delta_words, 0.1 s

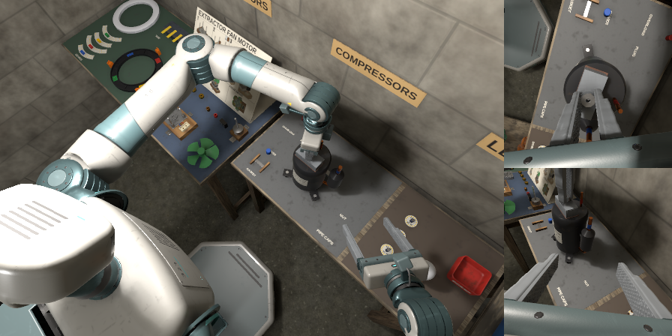R 224 781 159, -12 61 78, 99 0 15, 96. L 101 820 399, 0 100 0, 30 0 95, 21. Base. Camera 1068, -9 91 40, 100 10 0

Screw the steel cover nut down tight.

R right 0 tipaway 0 L right 1 down 1 cw 2 close 21 B500500500
